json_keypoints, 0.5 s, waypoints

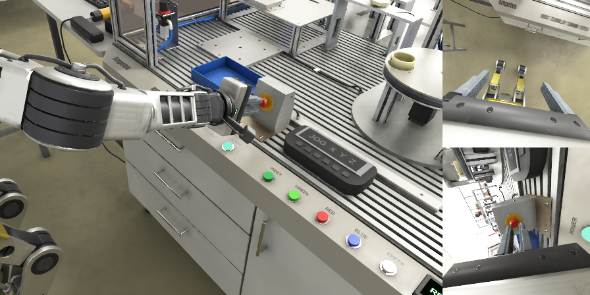R 622 -394 551, 92 9 -38, -38 -4 -93, 13. L 341 -9 791, 0 0 -100, 0 -100 0, 110. Camera 66 -857 1032, 54 54 -65, 74 -67 6
{"right": {"points": [511.8, -404.6, 596.0, 628.5, -393.1, 565.9, 616.0, -394.4, 535.1]}, "left": {"points": [341.4, -9.1, 910.7, 341.5, -74.2, 790.7, 341.4, 55.8, 790.6]}}

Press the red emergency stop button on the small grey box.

{"right": {"points": [538.5, -403.6, 589.3, 652.9, -393.0, 553.3, 645.4, -393.7, 534.8]}, "left": {"points": [341.5, -9.1, 910.6, 341.6, -74.2, 790.7, 341.4, 55.8, 790.6]}}
